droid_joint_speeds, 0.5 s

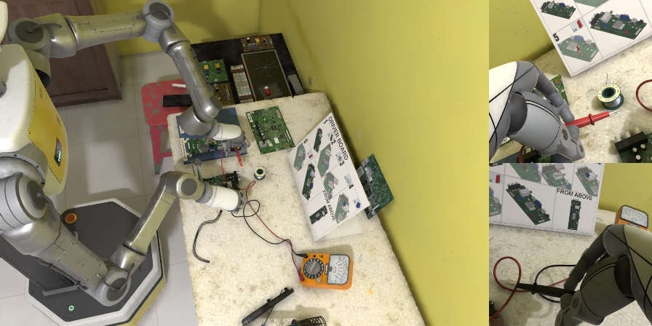R joints 11 15 -41 109 -22 -80 82, 583 -114 70, 28 20 -94, 85 -50 15, 0, tips 17 36 122, 20 55 124, 7 48 68, -11 47 60. L joints 67 40 -86 99 -155 66 -80, 627 72 71, 13 -10 -99, -99 -9 -12, 0, tips 18 -43 122, 19 -63 123, 7 -48 68, -11 -46 60. Torso joints 662. Base. Camera 437 -728 1279, 14 53 -84, 97 -22 3

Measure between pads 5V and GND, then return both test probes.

[-0.10, -0.08, 0.28, -0.10, -0.16, -0.03, 0.41, 1.00, 0.000, 0.000, 0.000, 0.000, 0.000, 0.000, 0.000, 0.000, 0.000, 0.000, 0.000, 0.000, -0.05, -0.26, 0.14, -0.29, -0.01, 0.17, 0.25, 1.00, 0.000, 0.000, 0.000, 0.000, 0.000, 0.000, 0.000, 0.000, 0.000, 0.000, 0.000, 0.000, -0.001, 0.000, 0.000, 0.000]
